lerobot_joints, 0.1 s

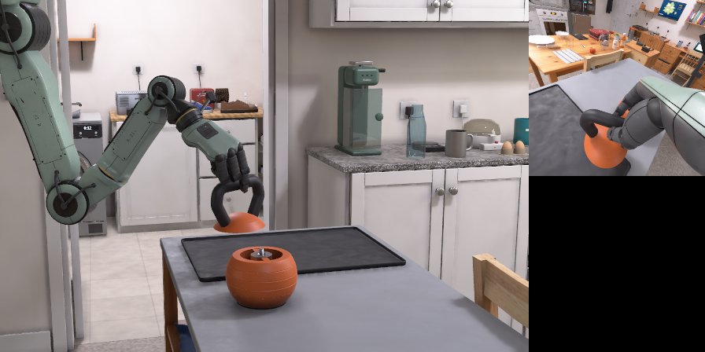R joints 4 9 135 -15 -103 46, 573 -56 213, 29 23 -93, 62 -78 1, 7, tips 18 37 148, 22 73 151, 8 54 76, -13 51 68. Torso joints 706. Camera 653 -1639 529, -1 98 -18, 100 1 0
{"j1.pos": 3.9, "j2.pos": 9.3, "j3.pos": 134.8, "j4.pos": -14.7, "j5.pos": -103.3, "j6.pos": 46.1, "grip.pos": 6, "thumb_x.pos": 18.3, "thumb_y.pos": 37.3, "thumb_z.pos": 148.3, "index_x.pos": 22.1, "index_y.pos": 73.5, "index_z.pos": 150.6, "middle_x.pos": 8.5, "middle_y.pos": 53.9, "middle_z.pos": 76.4, "ring_x.pos": -13.3, "ring_y.pos": 50.7, "ring_z.pos": 67.6, "t1.pos": 705.7}

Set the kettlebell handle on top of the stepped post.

{"j1.pos": 14.0, "j2.pos": 12.8, "j3.pos": 133.5, "j4.pos": -2.1, "j5.pos": -103.1, "j6.pos": 35.0, "grip.pos": 0, "thumb_x.pos": 26.2, "thumb_y.pos": 68.3, "thumb_z.pos": 136.3, "index_x.pos": 26.9, "index_y.pos": 40.5, "index_z.pos": 136.1, "middle_x.pos": 8.5, "middle_y.pos": 53.9, "middle_z.pos": 75.4, "ring_x.pos": -14.3, "ring_y.pos": 51.7, "ring_z.pos": 67.6, "t1.pos": 706.3}
